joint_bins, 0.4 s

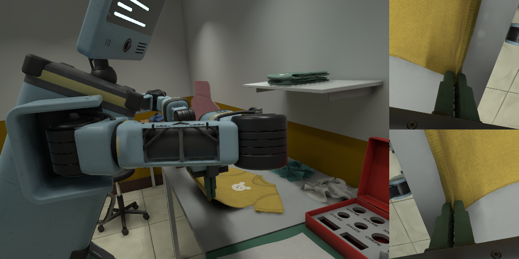R joints 116 27 -100 121 84 -82 6, 378 -70 78, -1 0 -100, 100 -2 -1, 4. L joints 116 46 -101 130 82 -82 -6, 377 175 79, -1 0 -100, -100 1 1, 4. Torso joints 396. Base. Camera 156 -747 466, 26 94 -24, 95 -29 -10

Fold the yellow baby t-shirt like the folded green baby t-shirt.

142 132 142 129 149 117 123 13 147 127 137 127 153 119 126 13 127 128 128 128
